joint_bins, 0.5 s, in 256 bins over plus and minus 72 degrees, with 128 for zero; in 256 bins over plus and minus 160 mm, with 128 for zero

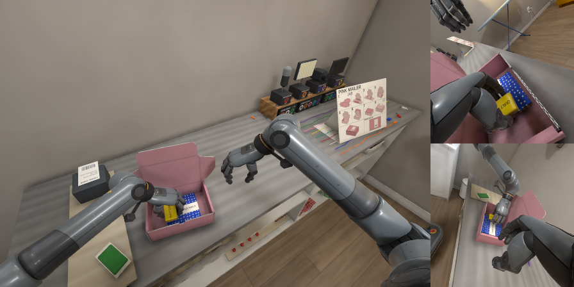R joints 10 50 -6 126 79 -84 -28, 472 -209 1002, -1 1 -100, 36 93 0, 39, tips 16 19 124, 26 75 125, 6 75 125, -15 75 121. L joints 37 38 -52 97 76 -59 -42, 516 31 838, 1 0 -100, -2 100 0, 43, tips 16 -15 124, 26 -74 125, 6 -74 125, -15 -74 121. Torso joints 712. Base. Camera 131 -25 1476, 73 -22 -65, -29 -96 0

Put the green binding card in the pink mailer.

128 128 128 128 128 128 128 105 128 128 128 128 128 128 128 128 128 128 128 128 129 130 130 133 129 125 131 153 129 133 128 129 121 128 128 121 128 127 121 128 128 128 128 128
